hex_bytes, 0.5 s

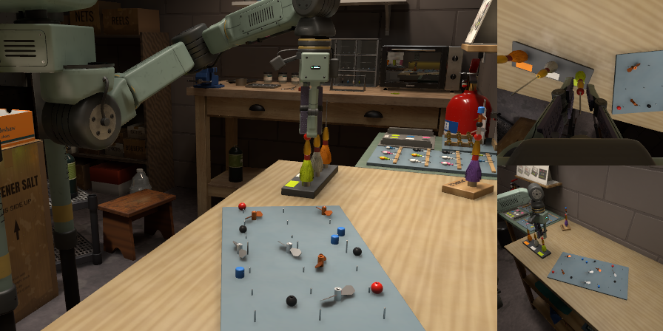R 127 170 975, 0 100 0, -5 0 -100, 22. Base. Camera 310, 0 25 97, 100 0 0

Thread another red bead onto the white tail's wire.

72C8DB4CF7F88006B7D0C800800800
